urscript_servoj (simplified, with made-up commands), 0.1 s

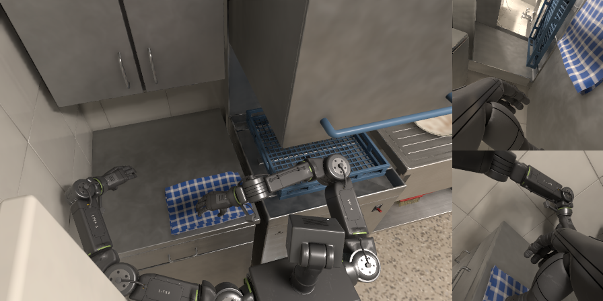R joints 111 9 -77 108 84 -51 31, 349 200 240, 16 29 -95, 16 94 31, 55, tips 13 5 104, 18 73 105, 3 73 105, -10 73 102, -23 73 92. L joints 121 70 -102 58 -41 77 92, 559 471 240, 51 -9 -85, -29 92 -27, 70, tips 13 2 104, 17 -80 106, 3 -80 105, -11 -80 102, -23 -79 90. Torso joints 563. Camera -178 266 1188, 63 -15 -76, -25 -97 -1
right: servoj([1.9385, 0.1600, -1.3481, 1.8897, 1.4614, -0.8826, 0.5483])
right: rq_move(80)
right: set_thumb([0.013, 0.005, 0.104])
right: set_index([0.018, 0.073, 0.105])
right: set_middle([0.003, 0.073, 0.105])
right: set_ring([-0.010, 0.073, 0.102])
right: set_little([-0.023, 0.073, 0.092])
left: servoj([2.1068, 1.2173, -1.7771, 1.0108, -0.7158, 1.3413, 1.6099])
left: rq_move(34)
left: set_thumb([0.013, 0.002, 0.104])
left: set_index([0.017, -0.080, 0.106])
left: set_middle([0.003, -0.080, 0.105])
left: set_ring([-0.011, -0.080, 0.102])
left: set_little([-0.023, -0.079, 0.090])
set_torso([0.563])

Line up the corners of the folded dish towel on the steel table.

halt
